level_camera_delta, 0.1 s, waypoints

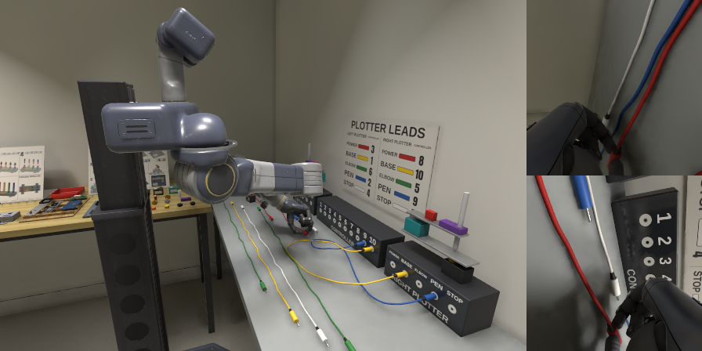R 152 473 889, 29 75 -59, 91 -3 40, 1, tips 18 35 106, 19 57 108, 6 43 69, -9 40 61, -21 40 55. L -83 474 1604, -29 74 61, -89 3 -46, 1, tips 18 -35 107, 18 -57 108, 6 -43 68, -10 -40 61, -21 -40 55. Base. Camera 486, 0 27 96, 100 1 0

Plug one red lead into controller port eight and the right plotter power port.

R496462508500500500499t501510494i502490495m500500495r499500497l500501497 L504460490512499506501t501491495i502509495m500500495r500499496l500500497 B501500500
